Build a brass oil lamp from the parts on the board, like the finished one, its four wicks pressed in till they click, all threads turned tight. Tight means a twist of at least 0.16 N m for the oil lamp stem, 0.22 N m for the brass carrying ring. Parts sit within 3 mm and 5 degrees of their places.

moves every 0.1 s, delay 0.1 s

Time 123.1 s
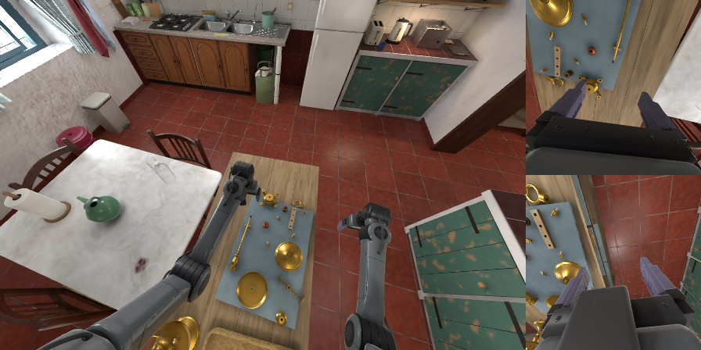C558 R601705304500600500598500479094e567648220 L483689338500600500402500521094e449643255 E512558

hold
E491508
E472525
E454541
E450544
E464531
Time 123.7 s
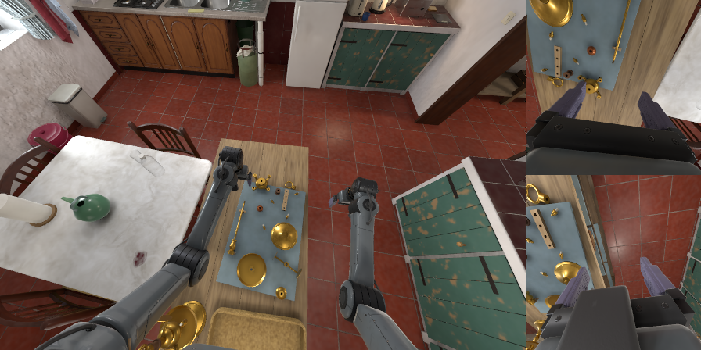C564 R592703317500600500600500491094e568646230 L470688337500600500400500509094e447642250 E505564

hold
hold
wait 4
L500500500500500500460
L500500500500500500460
L500500500500500500460
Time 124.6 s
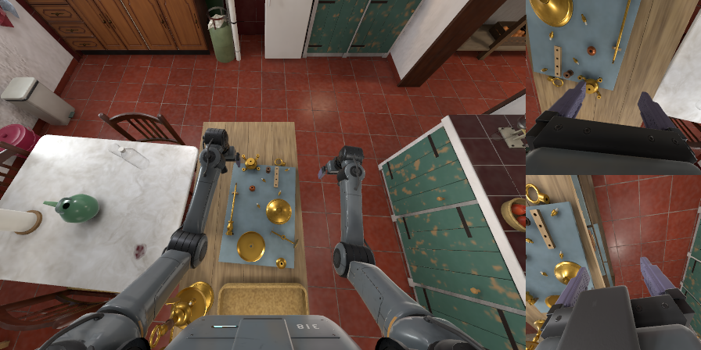C569 R584702327500600500600500500094e568645238 L460686335500600500400500500094e446640246 E500569

hold
L500499500500500500460
L500499500500500500466
L500500500
hold
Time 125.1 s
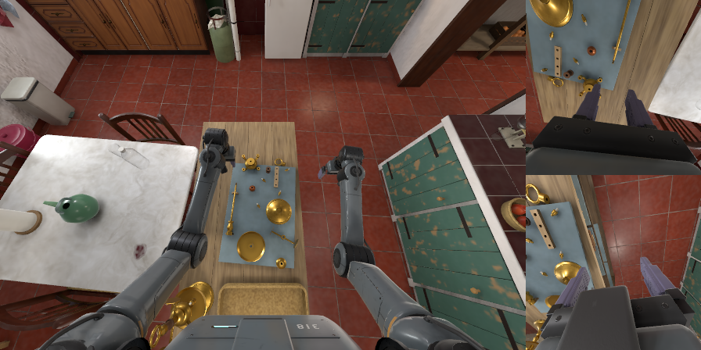C569 R584702327500600500600500500094e568645238 L460686335500600500400500500038e446640246 E500569

hold
hold
L500501500
L499506497499500501500
L497519491497501502500
L495537483495501503500
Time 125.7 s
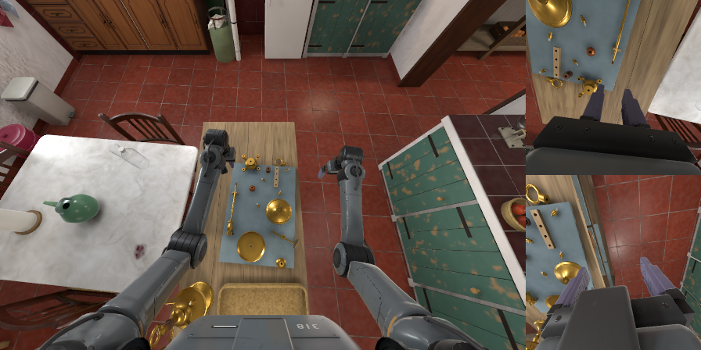C569 R584702327500600500600500500094e568645238 L460688334499600499400499500033e446641246 E500569

L493552472493502504500
L493563461491503503500
L494568450489503502500e492508484
L497567441488503500500e490507484
L498565432487502498500e490507483
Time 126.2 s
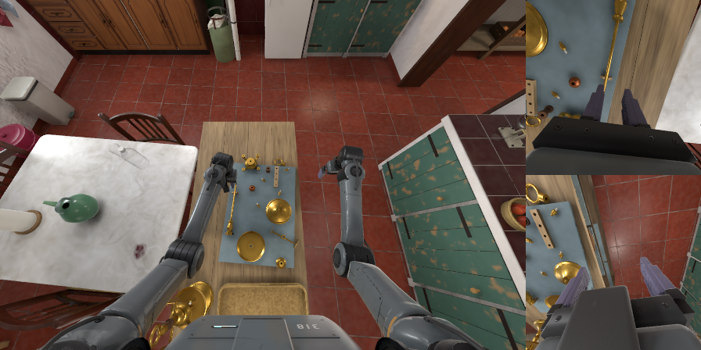C569 R584702327500600500600500500094e568645238 L457718316493598484400494505033e443644240 E500569

L500553433488501497500e492506484
L501535449491501497500e495504487
L501522464494500497500e497503491
L501510482497500498500
L500503495
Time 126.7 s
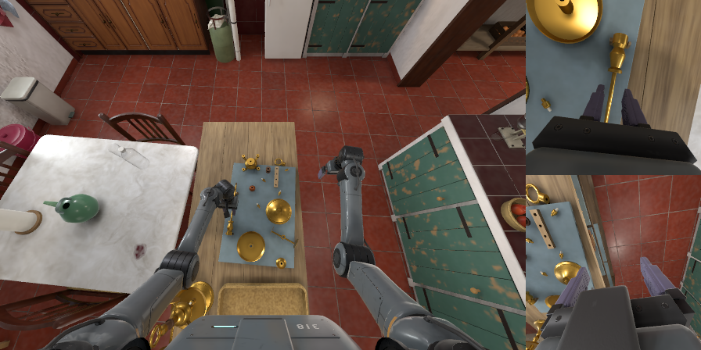C569 R584702327500600500600500500094e568645238 L457741287497594467400500508033e439647232 E500569

hold
hold
hold
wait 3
L500511498
L500521496499500500500
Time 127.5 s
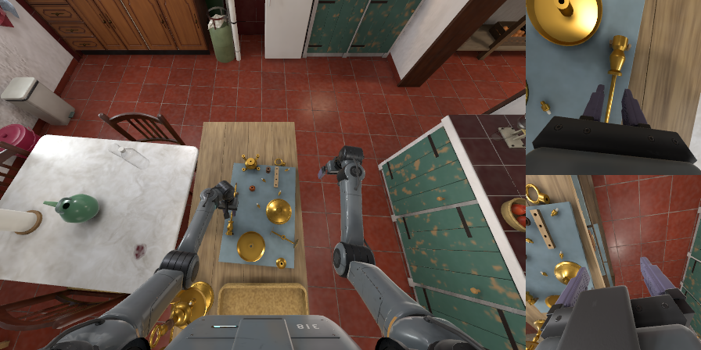C569 R584702327500600500600500500094e568645238 L457741287497594466400500508033e439647232 E500569

L500524495
L500522496
L499519496
L499515497
L500508499
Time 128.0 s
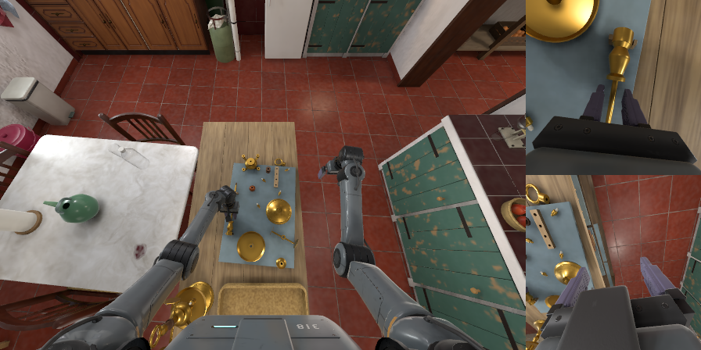C569 R584702327500600500600500500094e568645238 L457753284497594465400500508033e439644239 E500569

hold
hold
L500500500500500500467
hold
hold
hold
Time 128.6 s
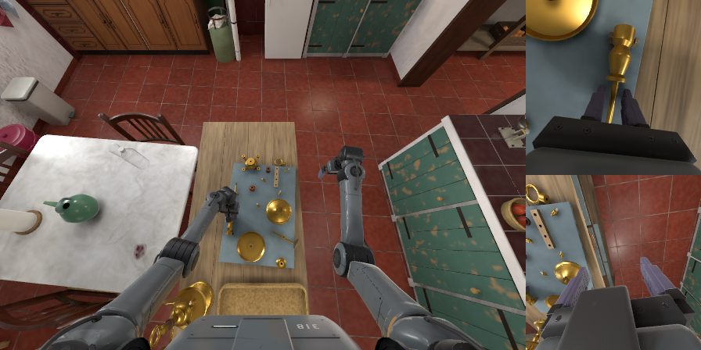C569 R584702327500600500600500500094e568645238 L457755284497594465400500508024e439644240 E500569

hold
L500501500
hold
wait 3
L501486500501500500500
L503471501502500500500
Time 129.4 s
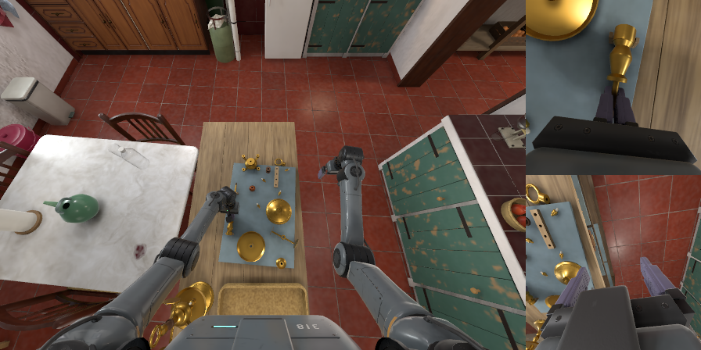C569 R584702327500600500600500500094e568645238 L457754284497594466400500508009e440644240 E500569

L510467503509501499500
L520468507517501497500
L528473507523502496500
L531478510526503496500
L534479510527503495500
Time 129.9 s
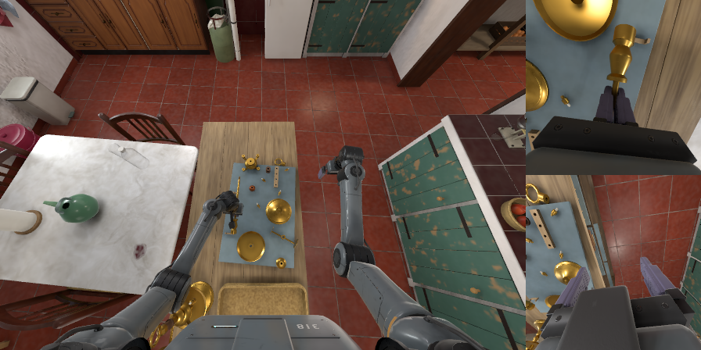C569 R584702327500600500600500500094e568645238 L467739287501600494401501510009e434650218 E500569

L536479510528503494500
L536479509528503495500
L535478509527503495500
L535476509527503495500
L534476509528503495500
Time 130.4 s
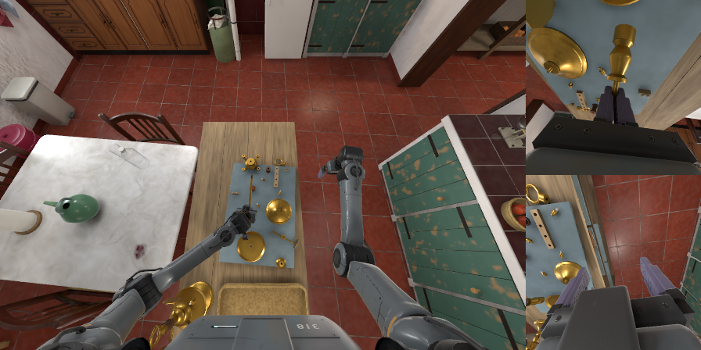C569 R584702327500600500600500500094e568645238 L486728291511589544402504517009e414646215 E500569

L533475509528503495500
L533475509528502495500
L534475509529502496500
L537476509528502496500
L545485508523501497500
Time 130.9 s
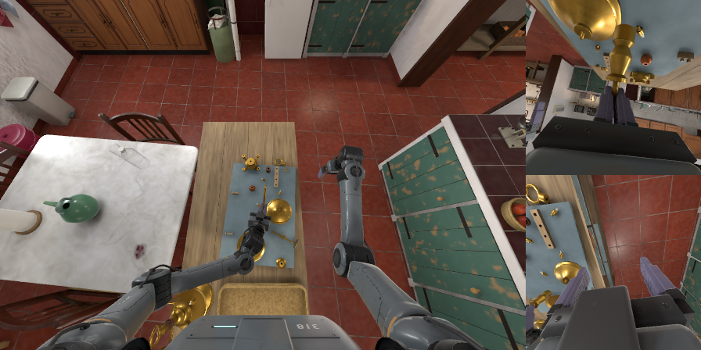C569 R584702327500600500600500500094e568645238 L505716294521553582403502524009e422648218 E500569

L550495507516501498500
L542502504508501499500
L526505503503500500500
L510503502
hold
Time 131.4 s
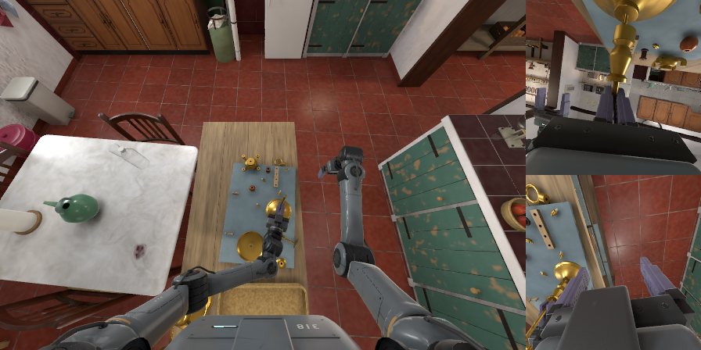C569 R584702327500600500600500500094e568645238 L525715296524535591403500525009e448650217 E500569

hold
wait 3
L500499501
hold
hold
hold
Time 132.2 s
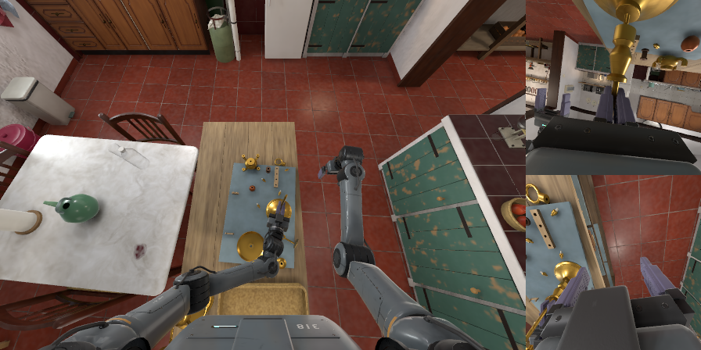C569 R584702327500600500600500500094e568645238 L525715297524535591403500525009e449650217 E500569

L501500501
L501502501501500499500
L500504501
L500505500
L500505500
L500505500
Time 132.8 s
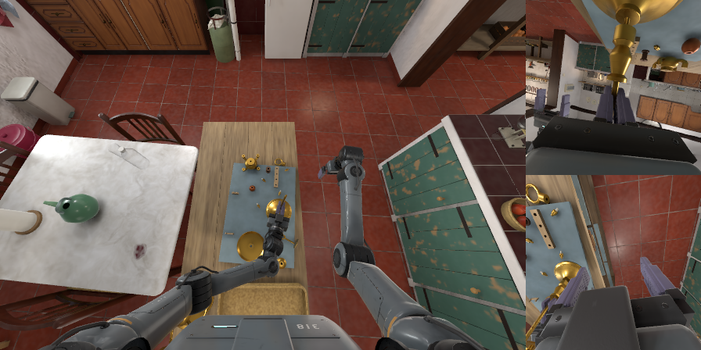C569 R584702327500600500600500500094e568645238 L525717297524534591403500525009e451649217 E500569

hold
hold
hold
hold
hold
hold
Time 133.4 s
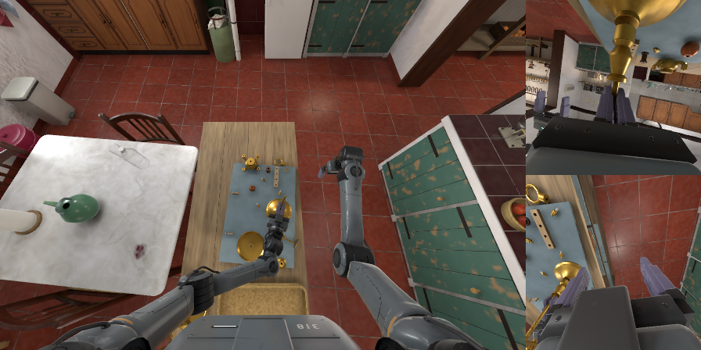C569 R584702327500600500600500500094e568645238 L525719297524534591403500525009e453649217 E500569

L500502500
L500505500
L500504500
L500501500
hold
hold
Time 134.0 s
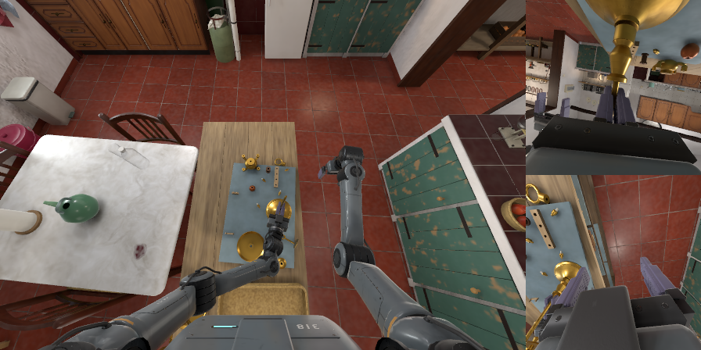C569 R584702327500600500600500500094e568645238 L525720297524534591403500525009e454649217 E500569

L500501501500500500514
hold
hold
hold
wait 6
L496493486e485503496
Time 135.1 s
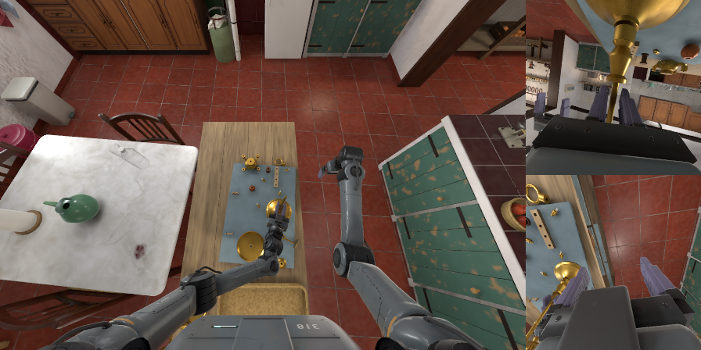C569 R584702327500600500600500500094e568645238 L525720297524534591403500525023e455649217 E500569

L492485473500501501497e471505491
L487477469500505504500e455504493
L485469475501510507500
L484466489502516511500
L485466502503521514500
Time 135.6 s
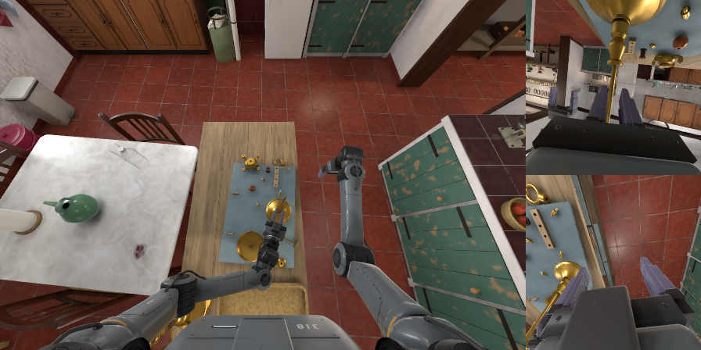C569 R584702327500600500600500500094e568645238 L520711285529536589406495533023e436650215 E500569

L486466509503523516500
L486466508503524516500e443473538
L486467507502524515500
L485468509502523515500
L485468509502523516500
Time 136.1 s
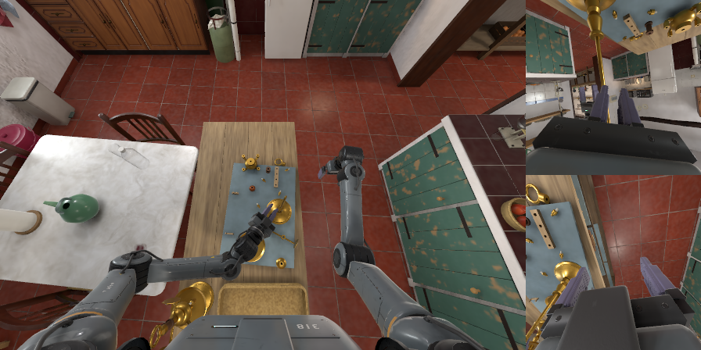C569 R584702327500600500600500500094e568645238 L512692288552544573432469567020e404639232 E500569

L485468508502523516500
L485468508502523515500
L486469507502523515500
L489469507502523516500e482455531
L491469506502523516500e492456534
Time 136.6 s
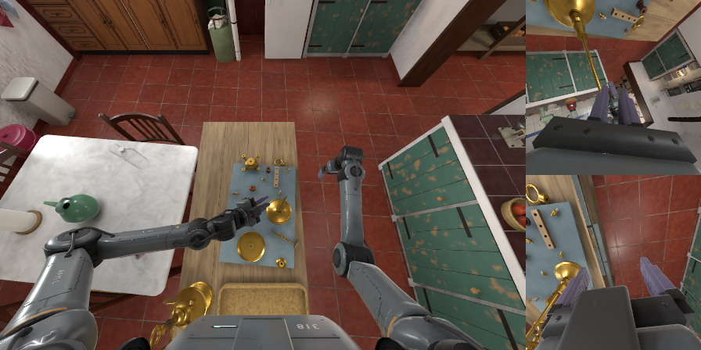C569 R584702327500600500600500500094e568645238 L504675291563559550478452585020e385616246 E500569

L494470505502523516500
L497470504501523517500
L502470504501523517500
L505470504501523516500
L508470502501523516500
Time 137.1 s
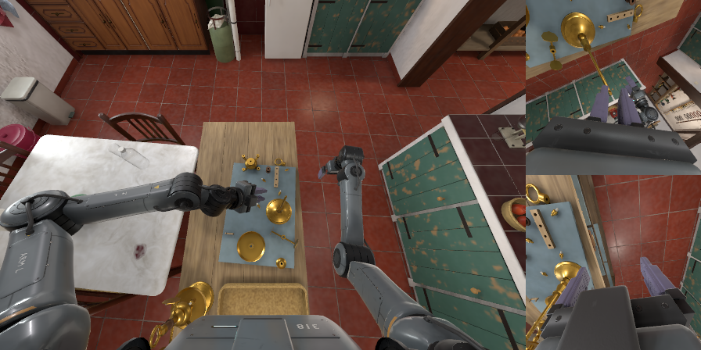C569 R584702327500600500600500500094e568645238 L502658293559576526530449581020e386595265 E500569

L511470501502523517500
L516470501502522517500
L519470500501522517500
L521470499501523516500e556450528
L522470499501523516500e558435520
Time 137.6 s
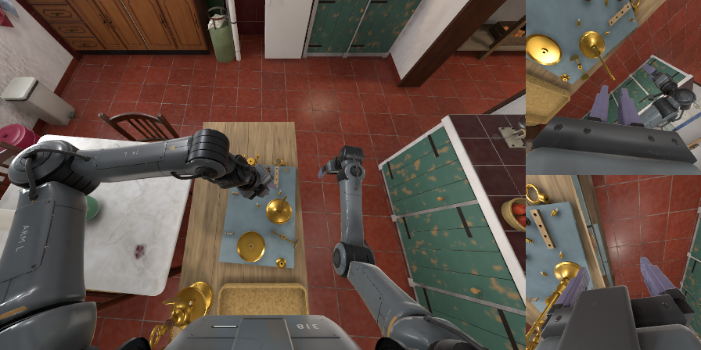C569 R584702327500600500600500500094e568645238 L508642294540591508574463556020e407576284 E500569

L522470499502522516500e561426509
L521470499502522516500e562428498
L520471500502522516500e560439490
L519472501502520514500e556450484
L515479500501515511500e544462482
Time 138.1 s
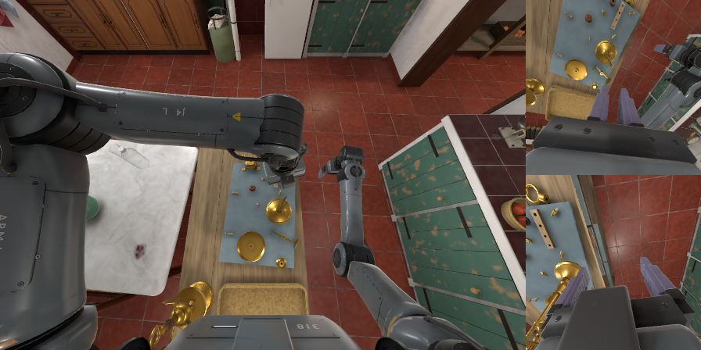C569 R584702327500600500600500500094e568645238 L519626293512599499598488517020e439540287 E500569

L509487500501510507500e529477486
L504493500501505503500
L502498500500502501500
L500500500
hold
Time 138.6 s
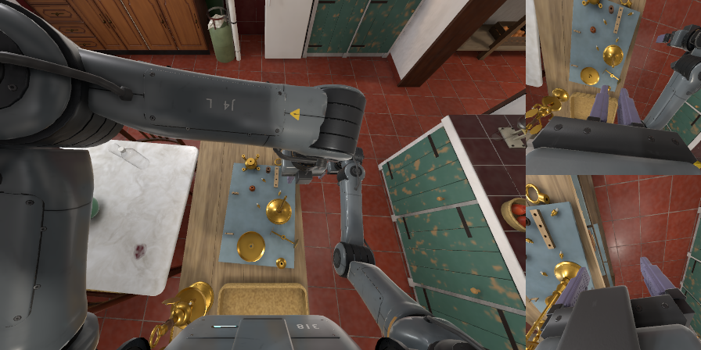C569 R584702327500600500600500500094e568645238 L524619293500600500600500500020e453529281 E500569

hold
hold
R500501500 L500502500
R500505500e500505500 L500505500e500505500
R500511500e500512500 L500511500e500511500
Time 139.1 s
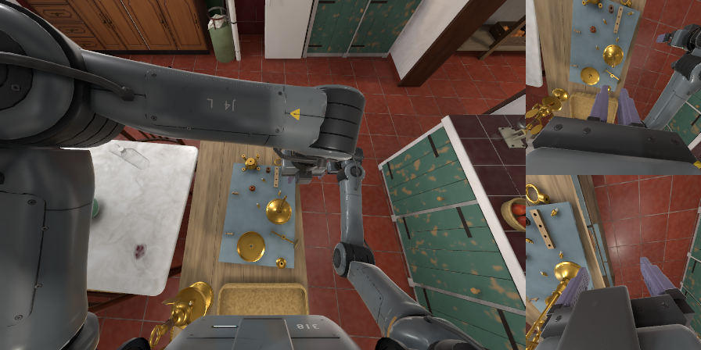C569 R584702327500600500600500500094e568645238 L524619293500600500600500500020e453529281 E500569

R500517499e500518500 L500516500e500517500
R500521500e500520500 L500521500e500521500
R500525500e500521500 L500525500e501523501
R500526500e500521500 L500526500e501524501
R500523500e500521500 L500523500e500522501
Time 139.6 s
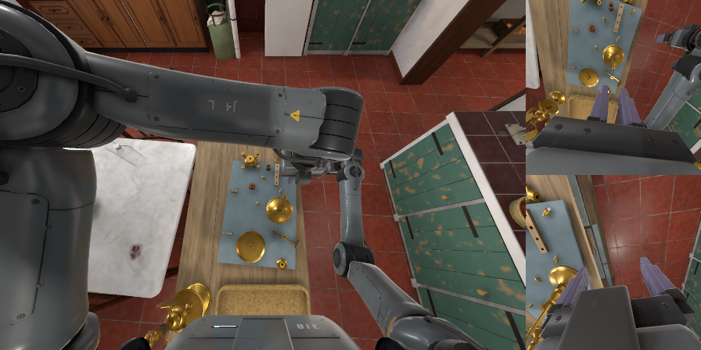C569 R584704327500600500600500500094e568644238 L524621293500600500600500500020e453528281 E500569

R500520500e500521500 L500521500e500521500
R500519500e500521500 L500520500e500520500
R500521500e500521500 L500520500e500521500
R500521500e500521500 L500521500e500521500
R500521500e500521500 L500521500e500521500
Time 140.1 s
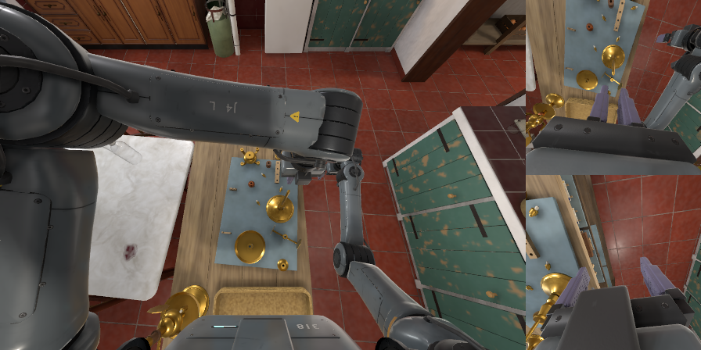C569 R584704327500600500600500500094e568644238 L524621293500600500600500500020e454529282 E500569

R500519500e500521500 L500519500e500520500
R500521500e500520500 L500520500e500521500
R500520500e500520500 L500519500e500520500
R500520500e500520500 L500520500e500520500
R500520500e500520500 L500520500e500520500
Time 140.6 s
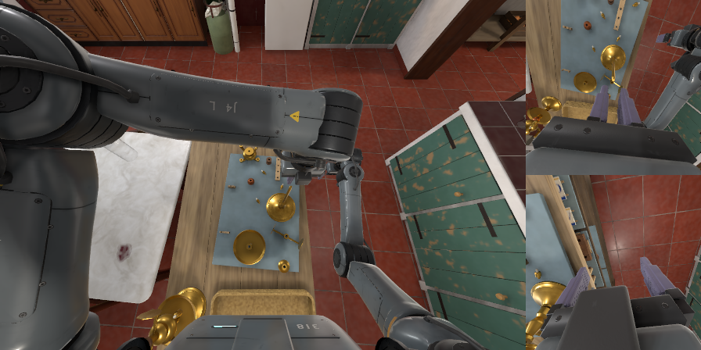C569 R584704327500600500600500500094e568644238 L524621293500600500600500500020e453529282 E500569

R500519500e500520500 L500520500e500519500
R500519500e500520500 L500520500e500519500
R500519500e500520500 L500519500e500519500
R500516500e500520500 L500516500e500518499
R500511500e500518500 L500511500e499514498
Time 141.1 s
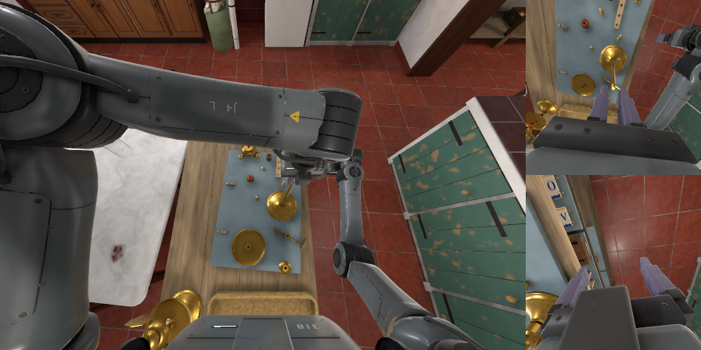C569 R584703327500600500600500500094e568644238 L524621293500600500600500500020e454529282 E500569

R500505500
L500501500
hold
hold
hold
